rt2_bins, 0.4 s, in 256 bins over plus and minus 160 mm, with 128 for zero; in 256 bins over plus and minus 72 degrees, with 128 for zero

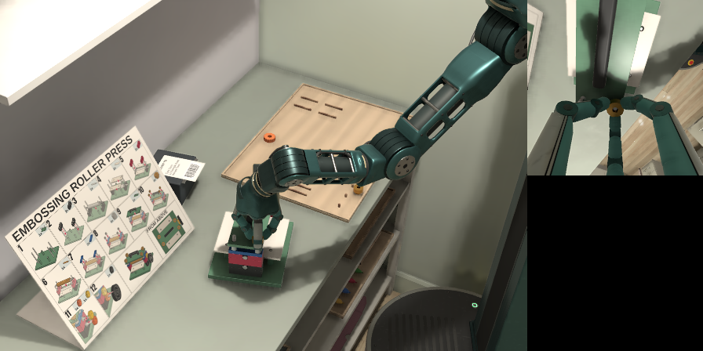R 572 259 133, 0 0 -100, -92 40 0, 19, tips 0 -18 150, 15 9 151, -16 9 150. Base. Camera 451 1415 1303, 7 -76 -65, -99 -10 1

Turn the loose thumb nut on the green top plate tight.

0 128 128 129 128 128 128 218 128 115 135 147 138 140 110 138 139 128 128 128
